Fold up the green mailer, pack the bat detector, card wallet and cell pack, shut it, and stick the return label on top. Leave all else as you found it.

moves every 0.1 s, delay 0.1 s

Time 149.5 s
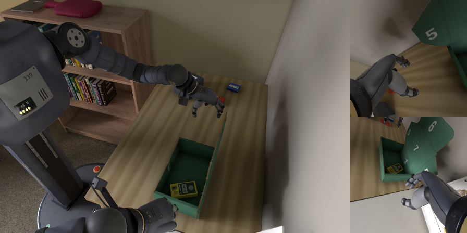C545 R488648299495600507584500554036t515521625i524573625m506572625r490540566l479539559e399589251 L532651404507599508400507499078t515500624i524407625m506407625r490460566l479460559e459640458

L512500532499481500500
L512500532498481500500
L512500532498481500500
L513500532499481500500
L513501532498481501500
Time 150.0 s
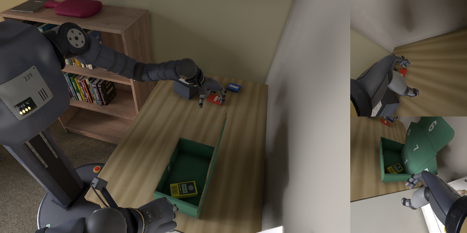C545 R488648299495600507584500554036t515521625i524573625m506572625r490540566l479539559e399589251 L538651422504600506407506463078t515500624i524407625m506407625r490460566l479460559e459639459

L513500531498481501500
L512500532499481500500
L512500532499481500500
L512500532498481500500
L512502532498482500500
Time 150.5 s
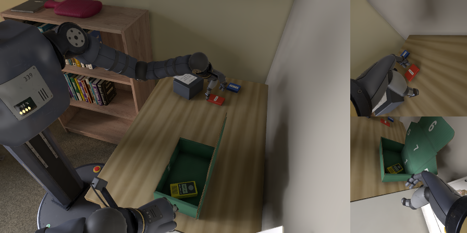C545 R488648299495600507584500554036t515521625i524573625m506572625r490540566l479539559e399589251 L544652438501600504424503435078t515500624i524407625m506407625r490460566l479460559e462637458

L512506531499483500500
L511513527499484500500
L507528517499489500500
L503539508500495500500
L500529502
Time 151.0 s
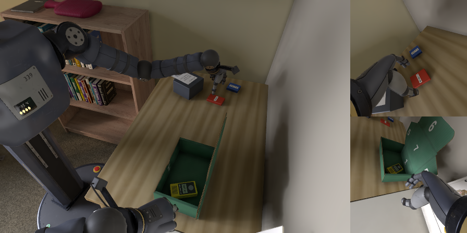C545 R488648299495600507584500554036t515521625i524573625m506572625r490540566l479539559e399589251 L550658454500600500449500414078t515500624i524407625m506407625r490460566l479460559e464636456

L499510500
hold
hold
hold
L500511500t500495500i500504500m500505500
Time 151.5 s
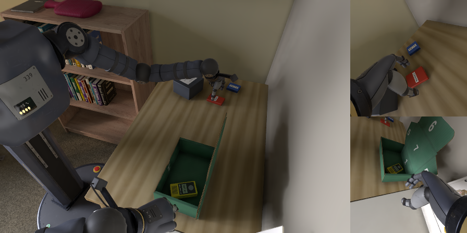C545 R488648299495600507584500554036t515521625i524573625m506572625r490540566l479539559e399589251 L550666455500600500450500413078t515500624i524407625m506407625r490460566l479460559e462638455

L500521500t500487500i500512500m500512500
L500522500t500487500m500512500e496503500
L500518500t500488500i500511500m500512500
L500511500t500489500i500512500m500512500
L499506500t499500500i500501500m500501500
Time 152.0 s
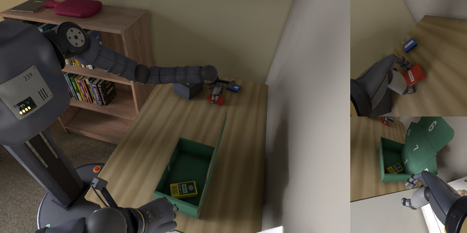C545 R488648299495600507584500554036t515521625i524573625m506572625r490540566l479539559e399589251 L550674455500600500450500413053t515487624i524419626m506419625r490460566l479460559e461640455

Lt500494499i500502499m500501499r500500498l500500499
Lt501486498i499503499m500503499r500500497l500500497
Lt501483497i499507499m500507498
Lt501485498r500500497
Lt501483498i500510499m499510498r500500497l501499498
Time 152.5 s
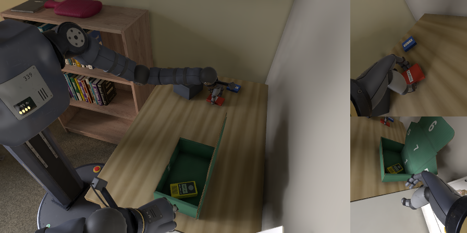C545 R488648299495600507584500554036t515521625i524573625m506572625r490540566l479539559e399589251 L550676455500600500450500413048t515484624i523421625m507421625r490460564l479460557e460640455

Ll501499498
Lr500500497l501499498
Li499509499l500500498
Lr500499497l500500498
hold
L500500500r500499497l500499498
L500495500
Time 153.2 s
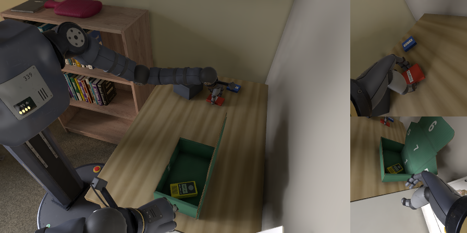C545 R488648299495600507584500554036t515521625i524573625m506572625r490540566l479539559e399589251 L550675455500600500450500413047t515484624i524422625m506422625r490459558l479459553e460640455

L500487500
L501469500m500508499r500499499
L500455499
L498453495500502500500
L496461489500505500500
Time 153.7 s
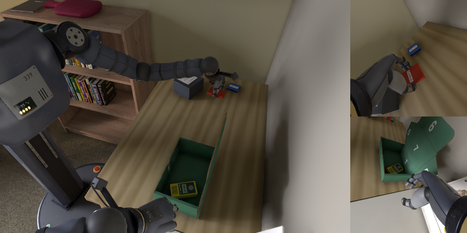C545 R488648299495600507584500554036t515521625i524573625m506572625r490540566l479539559e399589251 L550661455500600500450500414047t515485624i524422625m506422625r490458556l478458551e463637456

L491475477500510500500
L487488467500514501500
L485496460500516501500e495506499
L484498457499518500500
L483499457499518500500
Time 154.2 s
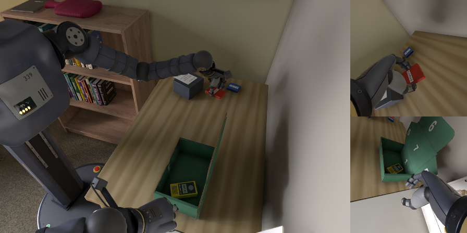C545 R488648299495600507584500554036t515521625i524573625m506572625r490540566l479539559e399589251 L545652441500600501434500425047t515485624i524422625m506422625r490458556l478458551e463637456

L483499457500518500500
L484499458500518500500
L484500457500518501500
L484499457500518501500
L484498457499518500500
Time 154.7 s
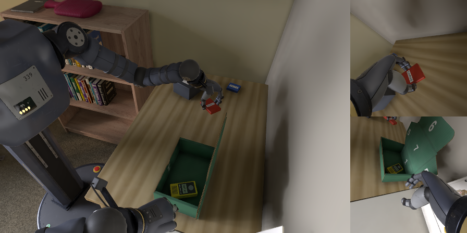C545 R488648299495600507584500554036t515521625i524573625m506572625r490540566l479539559e399589251 L536651415500600501411500454047t515485624i524422625m506422625r490458556l478458551e461641452

L484499457499518500500e501503491
L483499458500518500500
L483499458500518500500
L484499457499518500500
L484499457499518501500
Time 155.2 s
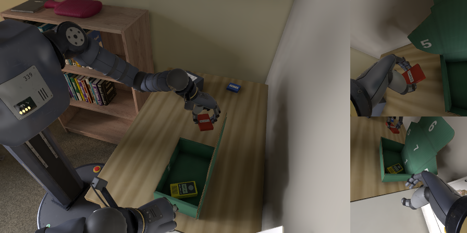C545 R488648299495600507584500554036t515521625i524573625m506572625r490540566l479539559e399589251 L528651392500600501401500487047t515484624i524422625m506422625r490458556l478458551e462643446

L484498458500518500500
L484498458500518500500
L483499458499518500500
L484501459499518500500
L485505462500516500500
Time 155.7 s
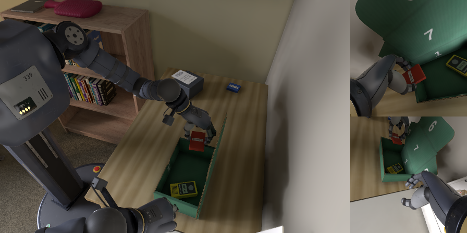C545 R488648299495600507584500554036t515521625i524573625m506572625r490540566l479539559e399589251 L519650368500600500402500521047t515484624i524422625m506422625r490458556l478458551e464644436

L489516472500512500500
L494530483499507500500
L497542493499503500500e487511508
L499547499
L500539501
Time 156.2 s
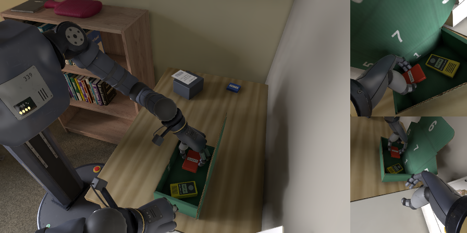C545 R488648299495600507584500554036t515521625i524573625m506572625r490540566l479539559e399589251 L516662357500600500407500536047t515484624i524422625m506422625r490458556l478458551e461647432

L500527500
L500513500
hold
hold
hold
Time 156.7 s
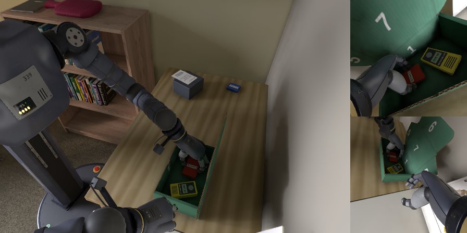C545 R488647299496600507584500554036t515521625i524573625m506572625r490540566l479539559e399589251 L516674357501600500407501536047t515485624i524422625m506422625r490458556l478458551e457650434

L501501500500500500500
hold
hold
hold
L500500500500500500500
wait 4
L500500500t502482497m500509498r499499499
hold
hold
hold
Lt501489499i499505500m500505499
Lt500498500i500501500m500501500
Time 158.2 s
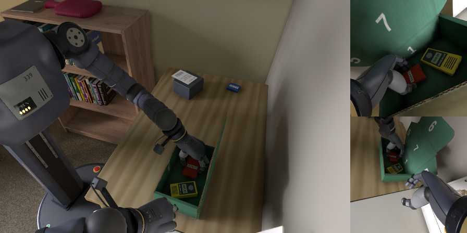C545 R488648299495600507584500554036t515521625i524573625m506572625r490540566l479539559e399589251 L516673357501600499407501536049t515486625i523422625m506422625r490457556l478458551e457650434

Lt500501500i500499500m500499500
Lt500502500i500498500m500497500
Lt500503500i500496500m500496500
Lt500506500i500494500m500494500r500501501l500501501
Lt500514500i500486500m500487500r500501502l500500503
Lt500513500i500487500m500487500r500502506l500501503
Lr500501504l501503504
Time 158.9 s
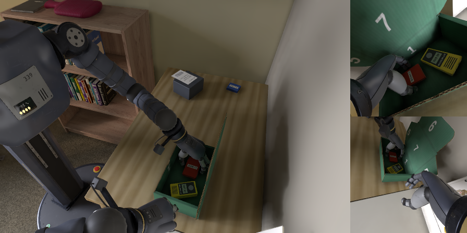C545 R488648299495600507584500554036t515521625i524573625m506572625r490540566l479539559e399589251 L516674357501600499407501536063t515493625i524414626m506414626r490458557l478459552e457650434

Ll501502505
Lr500502503l500500503
Lr500502503l500499503
L500492500500500501500r500501503l501500502
L499473501501500501500l501500501
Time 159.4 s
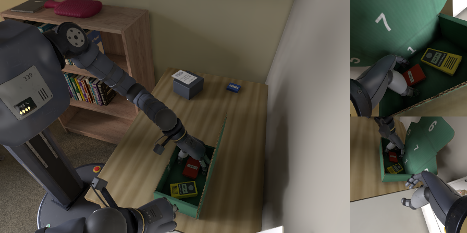C545 R488648299495600507584500554036t515521625i524573625m506572625r490540566l479539559e399589251 L516674357501600499407501536082t515502625i524405625m506405625r490461563l478460558e457650434

L499457502r500499501l501500501
L500451504500499500500r500499501
L501457511500497500500r500499501
L503471524499493500500r500499501
L506485538498489500500
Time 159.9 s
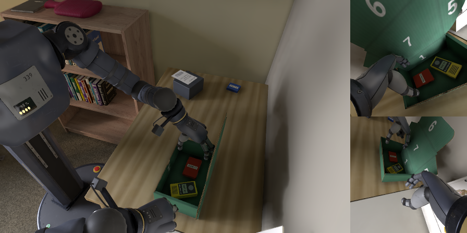C545 R488648299495600507584500554036t515521625i524573625m506572625r490540566l479539559e399589251 L516654359501600500406501534082t515502625i524405625m506405625r490460565l479460560e463645432

L507493548498486500500
L508498553498485500500
L512499554498484499500
L517500552498484499500e490497532
L523500549498484499500e493494527
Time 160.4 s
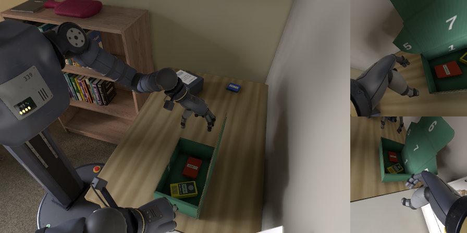C545 R488648299495600507584500554036t515521625i524573625m506572625r490540566l479539559e399589251 L520649384502600496400503509082t515502625i524405625m506405625r490460566l479460560e459645447

L527501547498484499500
L529502546498484500500
L530501546498485499500
L530501546498485499500
L530501546498484499500
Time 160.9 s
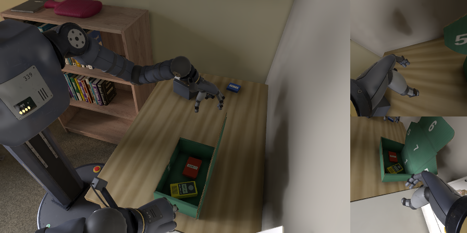C545 R488648299495600507584500554036t515521625i524573625m506572625r490540566l479539559e399589251 L535650413505600492403503477082t515502625i524405625m506405625r490460566l479460560e456643458

L530501546498484499500
L530501545498484499500
L530501545498484499500
L530501546498484498500
L529501546498484498500e511488504
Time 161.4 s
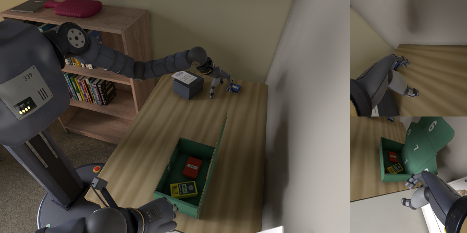C545 R488648299495600507584500554036t515521625i524573625m506572625r490540566l479539559e399589251 L550650436509599490412503452082t515502625i524405625m506405625r490460566l479460560e458639461

L529501546498484499500
L530500545498484499500
L530501545498484499500
L529501545498484499500
L528503543498485499500
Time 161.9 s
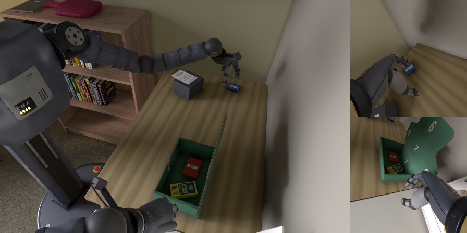C545 R488648299495600507584500554036t515521625i524573625m506572625r490540566l479539559e399589251 L567651464514598488433501426082t515502625i524405625m506405625r490460566l479460560e466631460

L524508537499487499500
L518518527500491499500
L510533514500495499500
L504537504
L501523500501499499500
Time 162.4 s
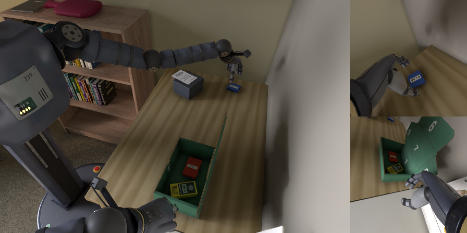C545 R488648299495600507584500554036t515521625i524573625m506572625r490540566l479539559e399589251 L576659479517598488446499416082t515502625i524405625m506405625r490460566l479460560e474622456

hold
hold
hold
hold
hold
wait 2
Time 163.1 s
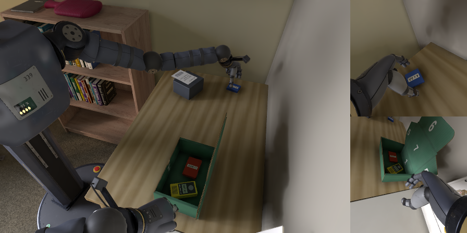C545 R488648299495600507584500554036t515521625i524573625m506572625r490540566l479539559e399589251 L577665479518598489447500415082t515502625i524405625m506405625r490460566l479460560e474624455

L500510499t500494500i500506500m500506500
L500520499t500489500i500512500m500512500
L500523500t500489500i500512500m500512500
L500518501t500490500i500511500m500512500
L500511500t500490500i500512500m500512500
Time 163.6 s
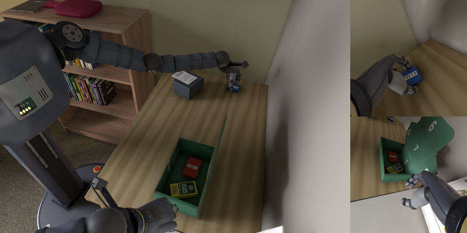C545 R488648299495600507584500554036t515521625i524573625m506572625r490540566l479539559e399589251 L577673479518598489447500415060t515492625i524416625m506416625r490460566l479460560e474624453

L499506499t500491500i500505500m500499500
Lt500501500i500500499m500500499
Lt500494499i500502499m500503499r500500499l500500499
Lt500488498i499507499m500508498r500500497l500500497
Lt501484498i499509500m500509499
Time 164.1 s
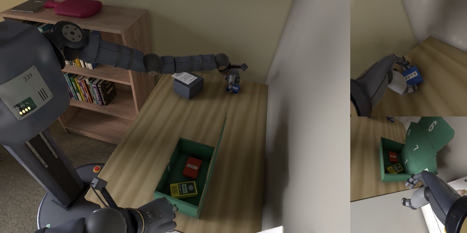C545 R488648299495600507584500554036t515521625i524573625m506572625r490540566l479539559e399589251 L577675478518598489447500415052t515488625i524421625m506421625r490460565l479460559e474625453

Lt501484498r500500497
Lt501482498i499510499m500510498r500500497l501499498
Ll501499498
Lr500500497l501499498
Lm499509498l500500498
Lr500499497l500500498
L500500500
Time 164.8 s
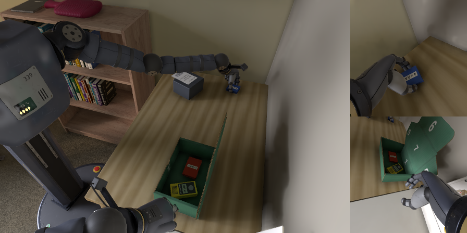C545 R488648299495600507584500554036t515521625i524573625m506572625r490540566l479539559e399589251 L577675479518598489447500415050t515488624i524422625m507423625r490460560l479459554e474625453

L500495500r500499498l500499498
L500486500
L501468501
L500454500r499499499l500499499
L497452496500502500500
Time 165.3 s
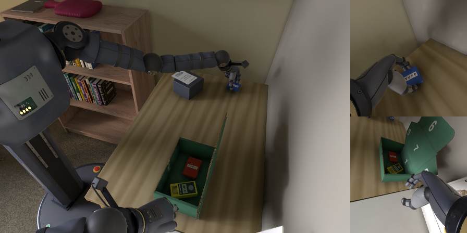C545 R488648299495600507584500554036t515521625i524573625m506572625r490540566l479539559e399590251 L577669479517598489447500415050t515488624i523422625m506423625r490459557l478459552e474624454

L493460489500505500500
L486476479500510500500e488509513
L480488470499515500500
L476496465499518501500
L475498463500518501500
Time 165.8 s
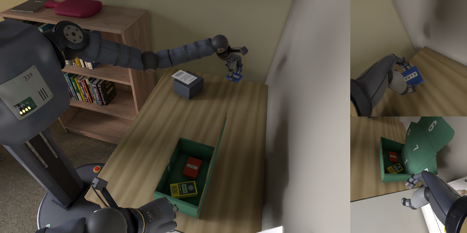C545 R488648299495600507584500554036t515521625i524573625m506572625r490540566l479539559e399589251 L571651470516598487436500423050t515488624i523422625m506423625r490458556l478458551e469627459

L475499461500519500500
L475500461499519500500
L475500462499519500500
L475500462499518501500
L475499462500518501500
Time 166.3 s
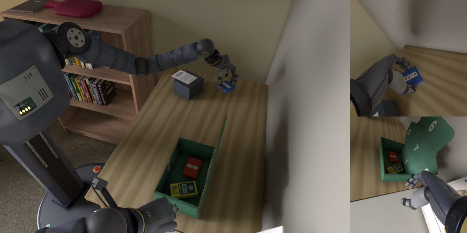C545 R488648299495600507584500554036t515521625i524573625m506572625r490540566l479539559e399589251 L559650451511598483415500447050t515488624i523422625m506423625r490458556l478458551e459636463

L475499461500519500500e489507505
L475500461499519500500e490506505
L475499462499519501500
L475499462499518501500
L475499462500518500500
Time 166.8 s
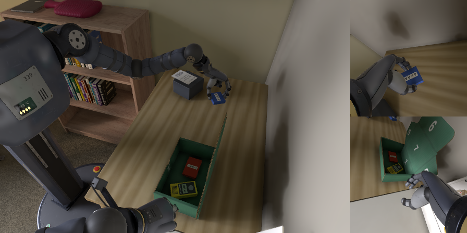C545 R488648299495600507584500554036t515521625i524573625m506572625r490540566l479539559e399589251 L545650428504598480402500482050t515487624i523423625m506423625r490458556l478458551e454639465

L475499462500518500500
L475498462499518500500
L476498462499519500500
L476499462500519500500
L475499462500518501500
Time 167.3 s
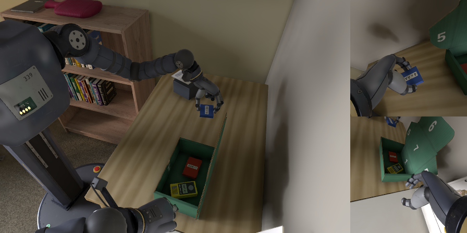C545 R488648299495600507584500554036t515521625i524573625m506572625r490540566l479539559e399589251 L533650409498598480401500513050t515487624i523423625m506423625r490458556l478458551e453642463

L476498461499518501500
L478498460499518500500
L481500459500518500500
L485500458500518500500
L488500457500518500500
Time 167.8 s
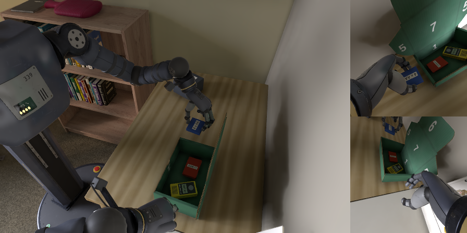C545 R488648299495600507584500554036t515521625i524573625m506572625r490540566l479539559e399589251 L520649387491598482411500546050t515487624i523423625m506423625r490458556l478458551e456643456

L489501456499518500500
L489503457499518500500
L491509463500515500500
L493519472500511500500
L496533485499506500500
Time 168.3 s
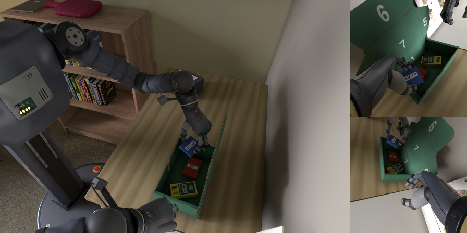C545 R488648299495600507584500554036t515521625i524573625m506572625r490540566l479539559e399589251 L514651364485598486431500573050t515487624i523423625m506423625r490458556l478458551e463643443

L498543495499503500500t500482498r500499499
L499539500
L500527500
L500513500
hold
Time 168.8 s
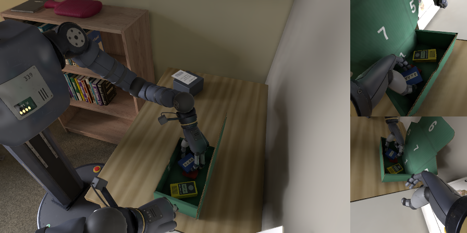C545 R488648299495600507584500554036t515521625i524573625m506572625r490540566l479539559e399589251 L513669358484598487438500578050t515487625i523423625m506423625r490457556l478458551e458648441

hold
hold
hold
Re498511500
Re497523501
Re498529503
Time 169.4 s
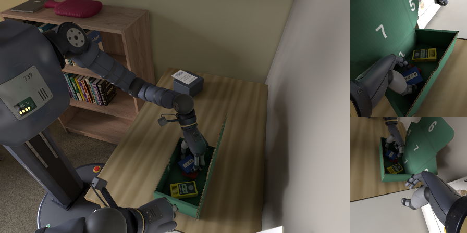C545 R488647299495600507584500554036t515521625i524573625m506572625r490540566l479539559e398591251 L513670358484598486438501578050t514488625i523423625m506423625r490457556l478458551e457648442

Re499530505
Re499529506
Re500529508
Re500529510
Re500528511
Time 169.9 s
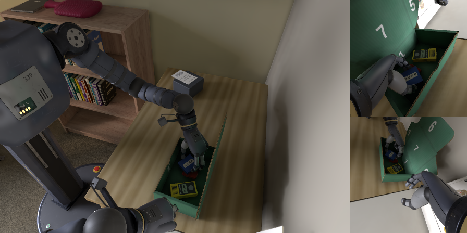C545 R488648299495600507584500554036t515521625i524573625m506572625r490540566l479539559e397607254 L513670358484598486438501578050t514488625i523423625m506423625r490457556l478458551e457648442

Re502528513
Re504528516
Re504528518 Lt502481497
R501500500e505526519
Re506524520
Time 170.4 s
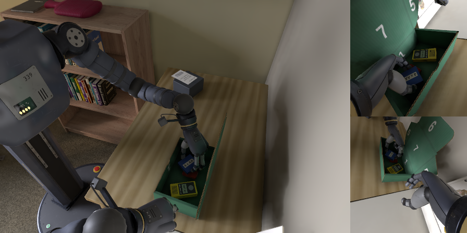C545 R488648299495600507584500554036t515521625i524573625m506572625r490540566l479539559e398622262 L513670358484598486438501578050t514488625i523423625m506423625r490457556l478458551e457648442

hold
hold
hold
R500498501500501499500 Lt502483498i499508499m500509498
R505491507500504496500 Lt501492499i500504499m500504499
